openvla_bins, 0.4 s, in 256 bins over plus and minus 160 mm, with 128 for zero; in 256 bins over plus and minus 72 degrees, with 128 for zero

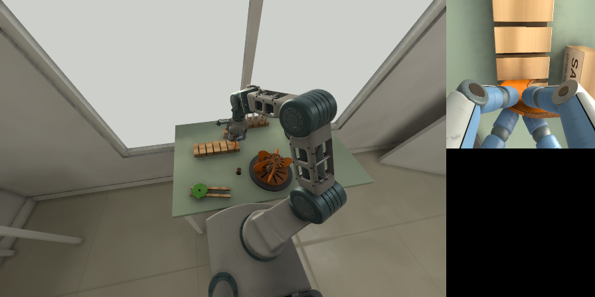R 67 -62 822, -2 51 86, 58 -69 43, 13, tips 0 -16 158, 15 0 158, 0 16 158, -17 0 158. Base. Camera 725, 0 -60 -80

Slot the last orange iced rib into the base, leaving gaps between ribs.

130 113 105 128 128 128 0 128 133 126 125 128 125 128 124 125 134 128 126 128 128 128
